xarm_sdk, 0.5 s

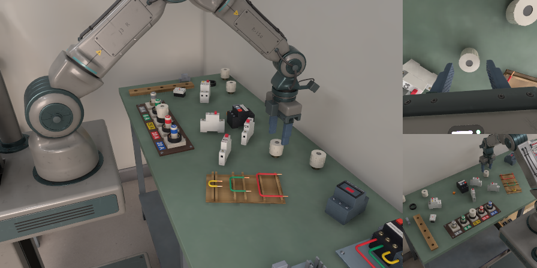R 637 -42 874, 1 0 -100, 0 -100 0, 56. Base. Camera 136 -729 1378, 30 80 -52, 94 -35 0
arm.set_servo_cartesian([636.6, -41.8, 874.4, -179.7, -0.3, 0.2])
arm.set_gripper_position(435)
base.move(0.0, 0.0, 0.0)

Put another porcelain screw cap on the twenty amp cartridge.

arm.set_servo_cartesian([635.9, -41.3, 843.5, -179.7, -0.4, 0.2])
